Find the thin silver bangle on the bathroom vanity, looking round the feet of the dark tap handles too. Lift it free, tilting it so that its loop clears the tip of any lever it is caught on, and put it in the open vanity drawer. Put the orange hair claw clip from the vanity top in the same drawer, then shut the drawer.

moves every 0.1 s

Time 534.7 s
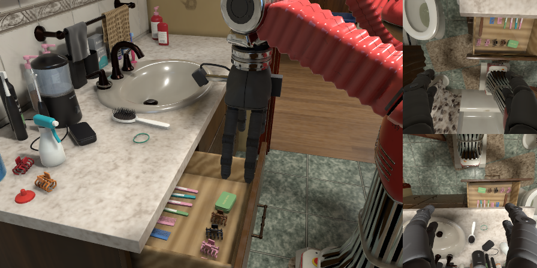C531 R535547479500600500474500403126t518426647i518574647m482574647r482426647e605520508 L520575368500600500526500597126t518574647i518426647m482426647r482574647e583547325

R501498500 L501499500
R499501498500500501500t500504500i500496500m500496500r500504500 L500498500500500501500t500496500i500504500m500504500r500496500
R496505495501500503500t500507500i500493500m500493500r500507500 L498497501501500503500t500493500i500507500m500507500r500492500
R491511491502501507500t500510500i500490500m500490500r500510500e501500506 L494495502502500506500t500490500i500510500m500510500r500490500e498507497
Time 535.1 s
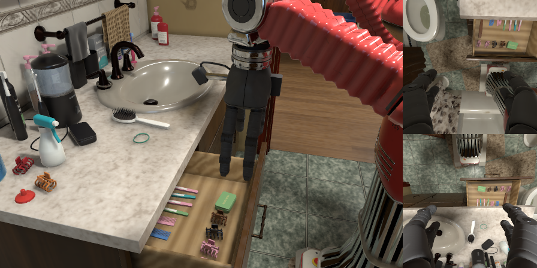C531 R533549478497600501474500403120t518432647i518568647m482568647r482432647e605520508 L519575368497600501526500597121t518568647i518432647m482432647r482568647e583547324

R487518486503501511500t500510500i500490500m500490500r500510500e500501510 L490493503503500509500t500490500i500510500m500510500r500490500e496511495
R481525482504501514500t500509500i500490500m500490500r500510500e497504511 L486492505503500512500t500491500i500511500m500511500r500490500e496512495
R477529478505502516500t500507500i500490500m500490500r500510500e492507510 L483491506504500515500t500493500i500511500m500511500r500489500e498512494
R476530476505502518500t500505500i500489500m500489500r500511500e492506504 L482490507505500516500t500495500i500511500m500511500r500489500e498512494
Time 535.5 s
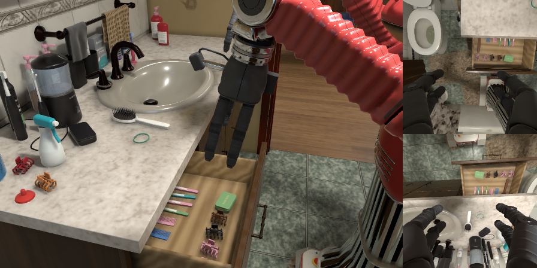C531 R524561470476597508471501404097t518443647i518555647m482555647r482445647e603522512 L512572371478597506526500597096t518557647i518445647m482445647r482555647e582551322

R475532475505501519500t500505500i500489500m500489500r500511500e496503495 L481490507505500517500t500495500i500511500m500511500r500489500e500511494
R477530478505501517500t500506500i500489500m500489500r500511500e498501489 L481491506504500517500t500494500i500511500m500511500r500489500e501511494
R480527480504501515500t500507500i500489500m500489500r500511500e498500486 L481490507505500517500t500493500i500511500m500511500r500489500e500513493
R485520485503501512500t500508500i500489500m500489500r500511500e497501488 L481490507505500517500t500492500i500504500m500504500r500495500e499514494
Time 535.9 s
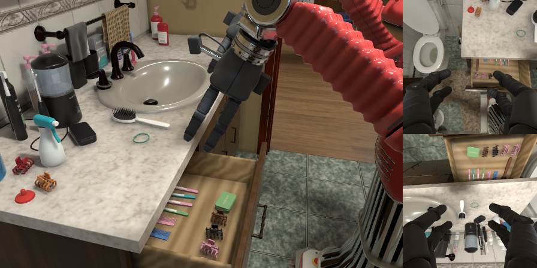C531 R514572461456589514470500405079t518449647i518544647m482544647r482456647e601523508 L503568374458590511526500597078t518551647i518456647m482456647r482544647e581556320

R490513490502501508500t500508500i500489500m500489500r500511500e496503493 L480490507505500517500t500491500i500505500m500505500r500495500e499515494
R495506495501500505500t500509500i500488500m500488500r500512500e496503497 L480490507505500517500t500491500e500514494
R499502498t500509500i500495500m500495500r500505500 L481490507505500517500t500499500i500508499m500508499r500492499
Rt500509500i500495500m500495500r500505500 L482490507504500517500t500487498i500524495m500524495r500476495
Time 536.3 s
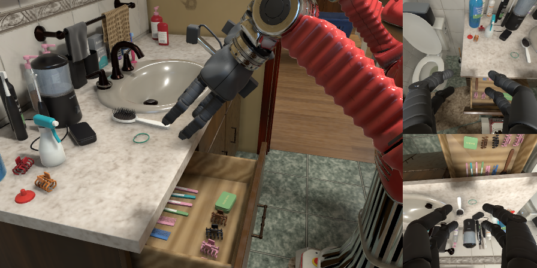C531 R511576458449585516470500405056t518460647i518532647m482532647r482468647e600524506 L494564377437576517526500597064t518541647i518462647m482462647r482538647e581562318

Rt500509500i500496500m500496500r500504500 L481490507505500517500t500498500i500499500m500499500r500501500
Rt500505500 L482492506504500516500t500499500
Rt500506500 L485493505504500514500
Rt500504499i500495499m500495499r500505499 L490494504503501510500
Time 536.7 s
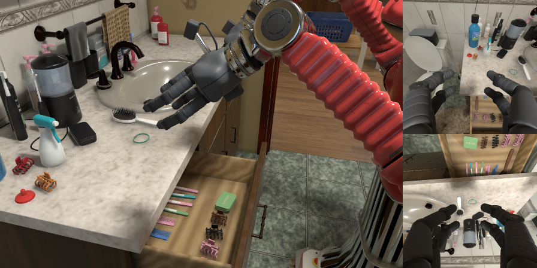C531 R511576458449585516470500405042t518470647i518528647m482528647r482472647e600524506 L485560380421557521526500597061t518539647i518462647m482462647r482538647e582565316

R501498500t500508498i500490497m500490497r500510497 L493495503502500507500
Rt500502500i500501500m500501500r500499500 L496497501501500504500
hold
Rt500498501
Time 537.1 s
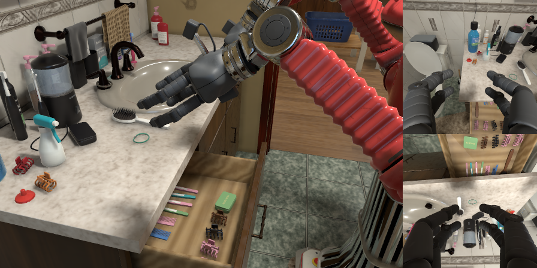C531 R511576459449585516470500405038t518473647i518527647m482527647r482473647e600524506 L483560381418553522526500597062t518539647i518461647m482461647r482539647e582566316

hold
hold
hold
R501498500
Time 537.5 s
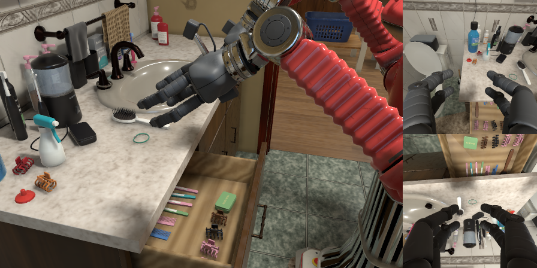C531 R511576459449585516470500405040t518472647i518528647m482528647r482472647e600524506 L483560381418553522526500597062t518539647i518461647m482461647r482539647e582567316

R501497500 L502497499
hold
hold
L501498500
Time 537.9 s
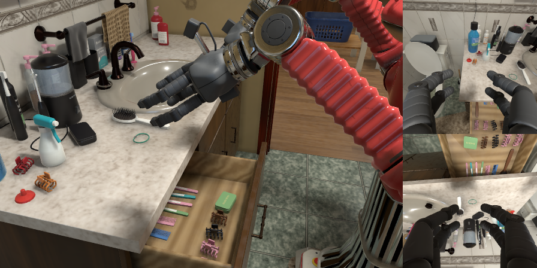C531 R511576459449585516470500405040t518472647i518528647m482528647r482472647e600524506 L483559380418553522526500597062t518539647i518461647m482461647r482539647e582566315

hold
hold
R501502500e492510506 L501502500e496507499
R501509500e484523514 L500509500e493517501
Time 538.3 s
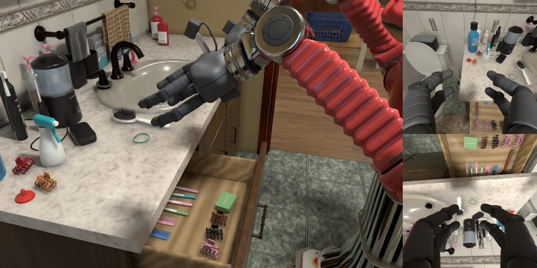C531 R511577458449585516469500405040t518472647i518528647m482528647r482472647e599525507 L484560380418553522526500597062t518539647i518461647m482461647r482539647e582567316

R499516501500501499500e480532516 L498517500e491525501
R498519500e479536515 L498519501e490530501
R500522500e479538515 L501523500500500499500e491532501
R501524500e482537513 L501524500e492532500
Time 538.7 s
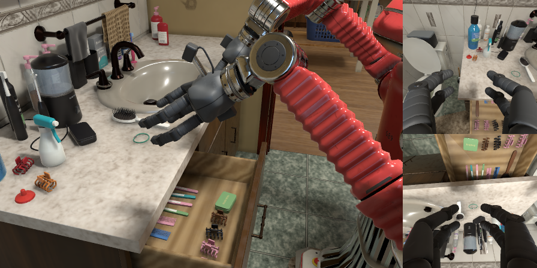C531 R511585459450585516469500405040t518472647i518528647m482528647r482472647e590540514 L483569381419554522526500597062t518539647i518461647m482461647r482539647e578580316

R500524500e484536511 L500523500e493532500
R500521499e486533508 L500521500e493530500
R501520499e487531507 L501520500e493528500
R501517500500500500500e488528506 L501517500e494525501
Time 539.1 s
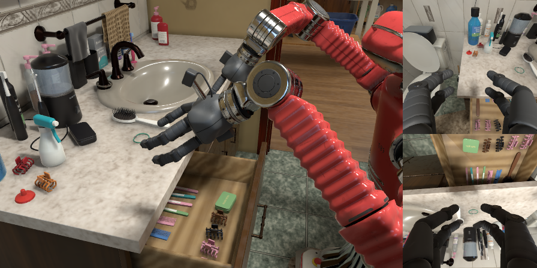C531 R510597459450585516469500405040t518472647i518528647m482528647r482472647e584555518 L482580381419554522526500597062t518539647i518461647m482461647r482539647e575593316

R501517500e489527505 L501516500e494523501
R501519500e489529505 L500518500e494525501
R501520500e487531505 L500520500e493528501
R500518500e488530505 L500519499e493527501
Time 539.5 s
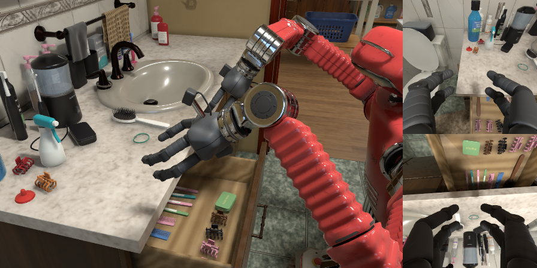C531 R510606459450585516469500405040t518472647i518528647m482528647r482472647e579567520 L482589381419554522526500597062t518539647i518461647m482461647r482539647e572604316

R501518500e488529504 L502518499e494526501
R501519500e488529504 L502518500e494525501
R501518500e488529503 L501518500e494524501
R501518499e488530503 L500517500e493525501
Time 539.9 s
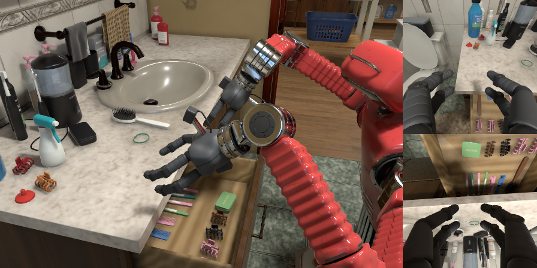C531 R510614459450585516469500405040t518472647i518528647m482528647r482472647e574580522 L482598381419554522526500597062t518539647i518461647m482461647r482539647e569615316

R502518499e487531502 L502518500e493527501
R501519499e487532502 L502519500e493527501
R501518500e487533502 L502518499e493527501
R502517500e486534501 L502516499e491528502
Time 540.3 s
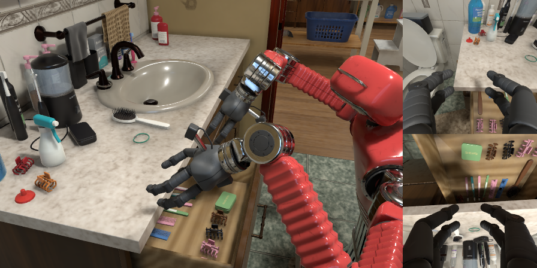C531 R510622459450585516469500405040t518472647i518528647m482528647r482472647e568593523 L482605381419554522526500597062t518539647i518461647m482461647r482539647e567626317

R502513499e487532499 L502513500500500501500e488528504
R502508499e489526498 L502508500e490522504
R503501499501500501500e492517498 L503502499e492514503
Re496508498 L503497499e498503501
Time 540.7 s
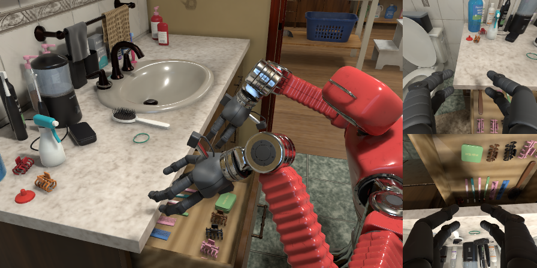C531 R511625458450585516469500405040t518472647i518528647m482528647r482472647e563604522 L483609380418553522526500597062t518539647i518461647m482461647r482539647e562636318

Le500500500
hold
hold
Rt500501500i500499500m500499500r500501500 L501499500
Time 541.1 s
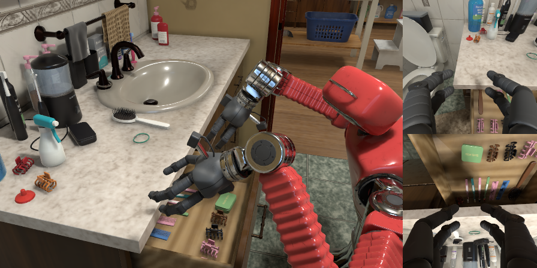C531 R511626458450585517469500405040t518472647i518528647m482528647r482472647e563605522 L483609380418553522526500597062t518539647i518461647m482461647r482539647e562636318

R499503497t500504500i500496500m500496500r500504500
R496510494t500505500i500494500m500494500r500506500e501498499
R493519489t500505500e502495497
R490525486500500501500t500502499i500497499m500497499r500503499e501495492
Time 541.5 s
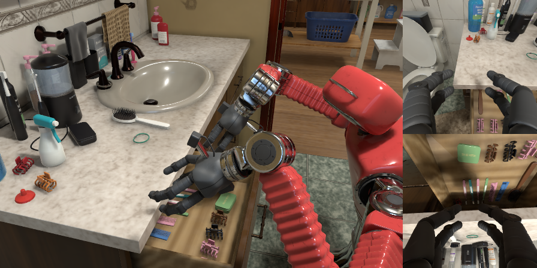C531 R509630456450585517469500405030t518477647i518523647m482523647r482477647e563604520 L483609380418553522526500597062t518539647i518461647m482461647r482539647e562635318

R487534481t500504499i500494498m500494498r500506498e496506488
R484539479t500501500i500498500m500498500r500502500e491516483
R484538481499500501500t500503499i500495499m500495499r500505499e490519483
R485536484
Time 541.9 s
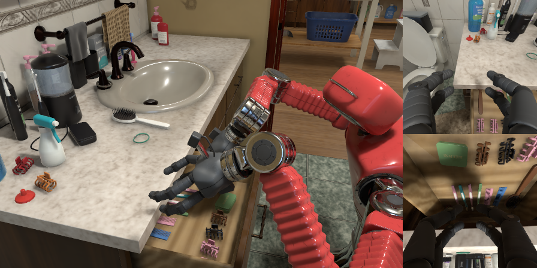C531 R503646448449584517469500405024t518480646i518519646m482519646r482481646e561608514 L483609380418553522526500597062t518539647i518461647m482461647r482539647e562635318

R484535487500499501500t500500501i500501501m500501501r500499501
R484532490i500503501m500503501r500497501
R486529492
R486529493
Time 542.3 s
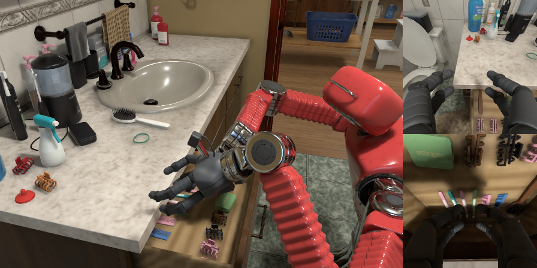C531 R495663443448584517469500405024t518480647i518520646m482520646r482480646e558617509 L483609380418553522526500597062t518539647i518461647m482461647r482539647e562636319

R488525494
R489520496
R493514497
R496509498
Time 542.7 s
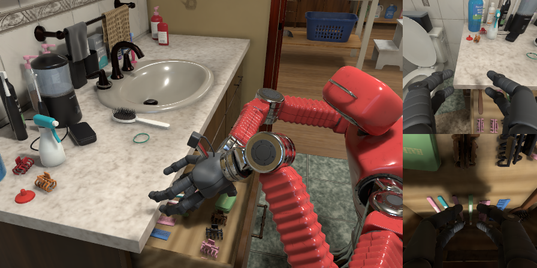C531 R491671441448584517469500405025t518480647i518521647m482521647r482479647e556623505 L483609380418553522526500597062t518539647i518461647m482461647r482539647e562636319

R498504499
hold
hold
hold
